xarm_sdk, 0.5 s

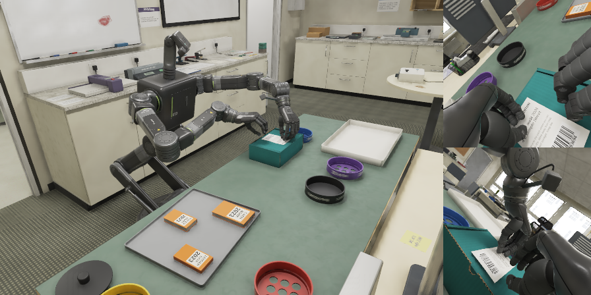R 565 19 118, 53 22 -82, 74 36 57, 14, tips 16 32 124, 21 61 126, 4 61 125, -12 62 121, -28 64 109. L 654 72 91, -6 -10 -99, -82 58 -1, 7, tips 15 -36 124, 21 -59 125, 4 -57 125, -13 -59 122, -27 -61 109. Base. Camera 1100 -1139 654, -49 75 -43, 85 53 -3
right.set_servo_cartesian([565.0, 18.6, 118.4, 145.2, 1.3, 114.7])
right.set_gripper_position(125)
right.move_thumb(15.5, 32.1, 124.2)
right.move_index(21.3, 61.1, 125.6)
right.move_middle(4.0, 61.4, 125.4)
right.move_ring(-12.3, 61.6, 121.2)
right.move_little(-27.5, 64.0, 109.1)
left.set_servo_cartesian([654.1, 71.9, 90.6, -179.3, -6.5, -125.3])
left.set_gripper_position(63)
left.move_thumb(15.3, -35.6, 123.9)
left.move_index(21.4, -58.5, 125.3)
left.move_middle(3.8, -56.9, 124.9)
left.move_ring(-12.9, -58.5, 121.7)
left.move_little(-27.3, -60.8, 109.5)
base.move(0.0, 0.0, 0.0)

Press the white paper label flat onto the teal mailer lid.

right.set_servo_cartesian([609.9, -21.7, 108.2, 151.2, 0.1, 138.1])
right.set_gripper_position(127)
right.move_thumb(15.3, 31.4, 124.2)
right.move_index(20.5, 61.1, 125.6)
right.move_middle(4.0, 61.3, 125.4)
right.move_ring(-12.3, 61.5, 121.2)
left.set_servo_cartesian([653.0, 71.8, 82.3, -180.1, -6.9, -125.3])
left.set_gripper_position(120)
left.move_index(21.4, -58.6, 125.3)
left.move_middle(4.0, -69.8, 129.9)
left.move_ring(-12.9, -58.4, 121.7)
base.move(0.0, 0.1, 0.0)
